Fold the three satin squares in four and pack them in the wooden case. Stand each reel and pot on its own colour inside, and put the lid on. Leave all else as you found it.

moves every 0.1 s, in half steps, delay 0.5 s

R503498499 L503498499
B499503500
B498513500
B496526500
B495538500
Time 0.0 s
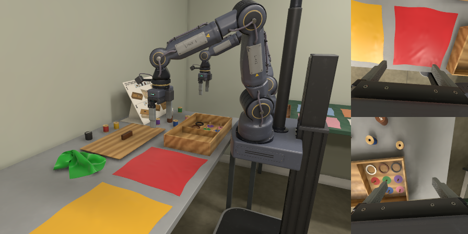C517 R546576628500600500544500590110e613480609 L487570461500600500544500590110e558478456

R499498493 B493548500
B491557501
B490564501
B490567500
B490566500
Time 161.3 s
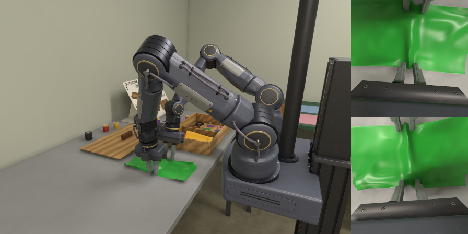C517 R492625493489597478410500544026e542514543 L478625465508599515590499456018e487508406

hold
hold
L501502498
R504504500500500500496 L501502498500500500504
hold
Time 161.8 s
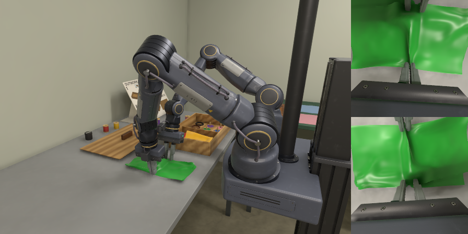C517 R492625493489597478410500544018e542514543 L478625465508599515590500456002e487508406

R504504502500500500497 L503504499
hold
R502506501
hold
R502504501
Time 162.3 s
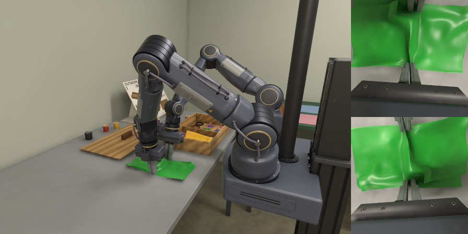C517 R492625493489597478410500544006e542514543 L478625465508599515590500456002e487508406

hold
hold
L501502498
hold
L502504501
hold
hold
L501504498
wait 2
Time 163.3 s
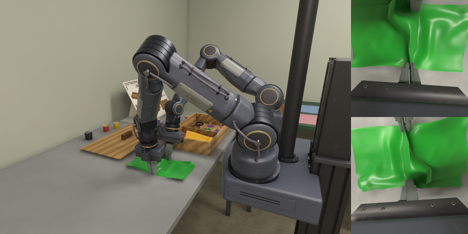C517 R492625493489597478410500544000e542514543 L478625465508598515590500456003e487508406

hold
hold
L501502498
hold
L503504499
hold
hold
hold
hold
hold
L501502498
hold
L501504498
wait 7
R502498501500500500540
R504494502500500500540
R504490502500500500540
R503484503500500500540
R500482504500500500540
R498484505499500502531
R494486508497500501500
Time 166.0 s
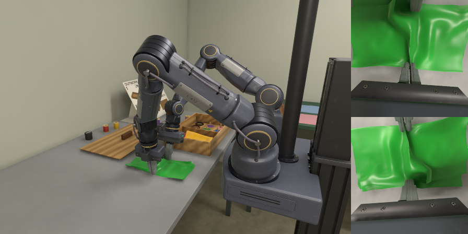C517 R492624493489597478410500544000e542514544 L478625465508598515590499456003e487508406

R491488511497500501500
R491492511497500501500
R492494507
hold
hold
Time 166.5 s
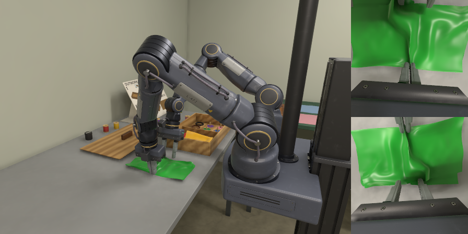C517 R492621494489597478410500544048e544512545 L478625465508598515590499456003e487508406

hold
hold
hold
R501500498
hold
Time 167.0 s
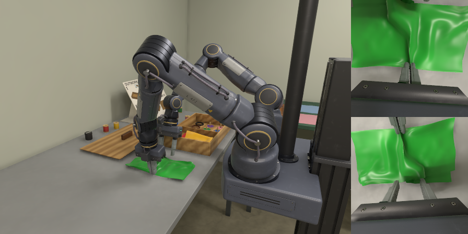C517 R490619497488596476410500544050e545513547 L478625465508598515590499456003e487508406

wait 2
R498494499503500499540
R496490498505500498540
R495486498508500497540
R494486499511500494540
R492488499514500493539
R493492497514500493500
R493500497511500494500
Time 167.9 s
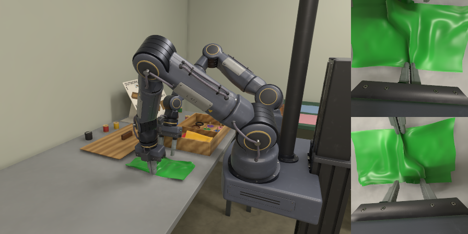C517 R490619496489597477410500544050e545513546 L478625465508598515590499456003e487508406

R493504497511500494500
R493510497511500496500
R495516496511500496500
R498518499
R501518498503500499500
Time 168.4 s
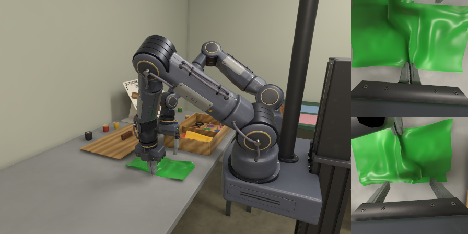C517 R488616496493599486410500544102e542511540 L478625465508598515590500456003e487508406

R502518501
R502518501
R500514500
R500510500
hold
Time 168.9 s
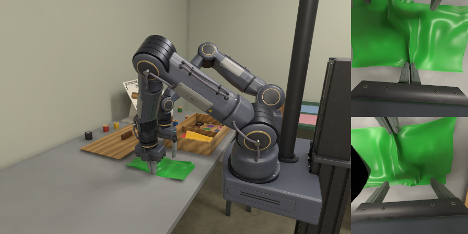C517 R486620495497600495410500544102e537512534 L478625465508598515590499456003e487508406

hold
hold
R505500498500500500493
R511500496
R514498493
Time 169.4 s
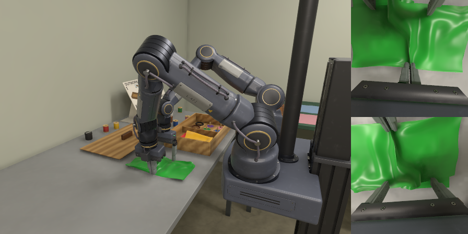C517 R486624495497600495410500544102e536515534 L478625465508598515590499456003e487508406

R517498492
R517498492501500498493
R517500492
R516500494500500500493
R513500495
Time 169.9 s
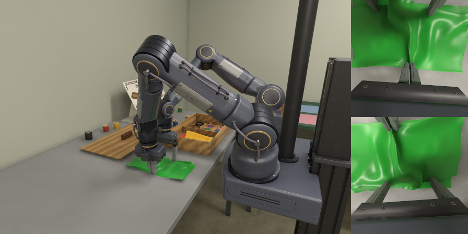C517 R487624495497600495410500544095e536514534 L478625465508598515590499456003e487508406

R506498496500500500493
R503498499
R502498501500500500493
hold
R503500499500500500493
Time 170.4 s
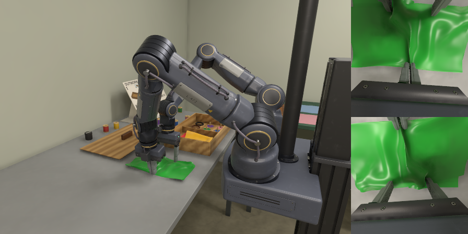C517 R490624493498600495410500544081e536513533 L478625465508598515590499456003e487508406

hold
R500500500500500500493
R500498500
R502498501500500500493
hold
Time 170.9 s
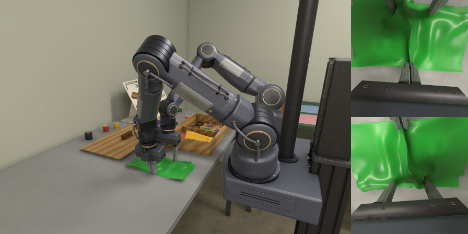C517 R491624493498600495410500544061e536512533 L478625465508598515590499456003e487508406

hold
hold
R503500499
R503502499
R501504498500500500497
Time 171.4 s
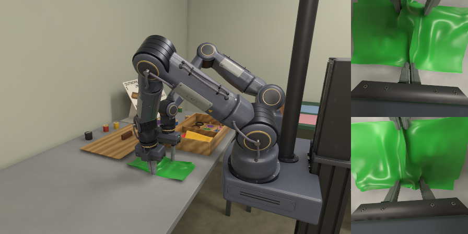C517 R491624493498600495410500544046e536512532 L478625465508598515590499456003e487508406

R500504500500500500497
R500504500
R502506501
R503506499
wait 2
R502504501
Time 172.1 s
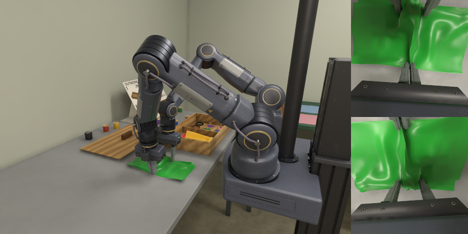C517 R491625493498600495410500544046e536513532 L478625465508598515590499456003e487508406

hold
hold
R502498501 L502498501
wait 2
R503500499
R503500499500500500540 L501500498500500500537
R503502499500500500540
R502504501500500500540
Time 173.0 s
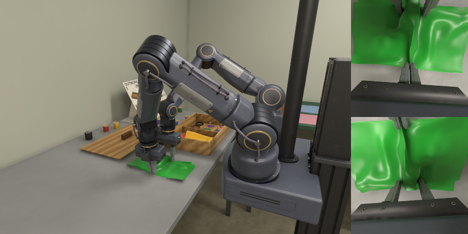C517 R491625493498600495410501544043e536513532 L478625465508598515590499456003e487508406

R502504501502500501540
R502504501500500500540
R503504499500500500528
hold
hold
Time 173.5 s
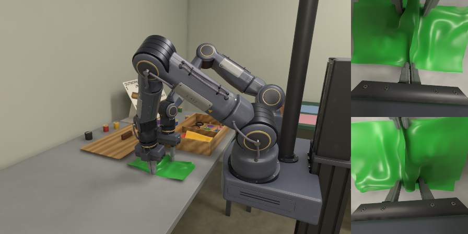C517 R491625493498600495410501544047e536513532 L478625464508599515590499456006e487508406

hold
hold
hold
hold
R502504501
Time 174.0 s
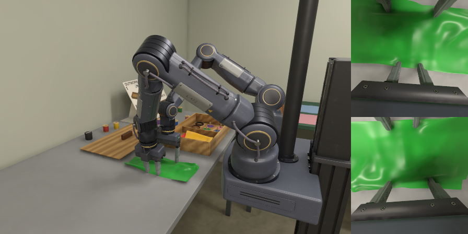C517 R490625493498600495410500544095e536513532 L478625464508599515590499456040e487508406

hold
R501504503
hold
hold
R499504502
hold
hold
R501504503
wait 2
R502504501
hold
